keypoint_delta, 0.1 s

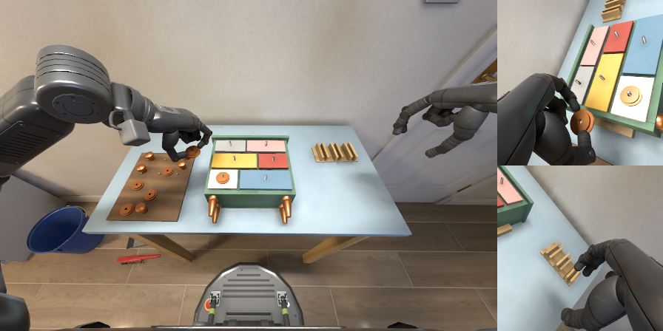R 344 239 248, 0 100 0, -33 0 94, 55, tips 15 12 125, 24 81 125, 6 82 125, -10 40 66, -22 39 59. L -136 305 271, 0 100 0, -72 0 -70, 17, tips 17 -24 107, 18 -67 108, 7 -45 64, -11 -43 57, -22 -41 52. Base. Head 0 46. Camera 469, 0 80 60, 100 0 0

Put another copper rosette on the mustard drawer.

R500500500502500496499501505t500499500i500500500m500500500r500500500l500501500 L553492516508500512491500487t501486494i502515493m500500501r500500500l500500500
